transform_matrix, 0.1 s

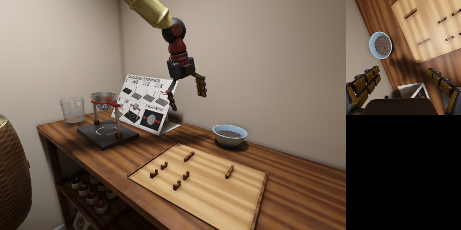R 681 -399 204, 29 -12 -95, -89 34 -31, 132. Base. Camera 80 -757 384, 76 56 -32, 60 -80 3
matrix: -0.363 -0.887 0.285 0.681 -0.932 0.345 -0.115 -0.399 0.004 -0.308 -0.952 0.204; gripper: 0.132
base: 0.000 0.000 0.000

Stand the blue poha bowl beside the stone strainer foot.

matrix: -0.388 -0.859 0.334 0.702 -0.922 0.359 -0.147 -0.444 0.007 -0.365 -0.931 0.182
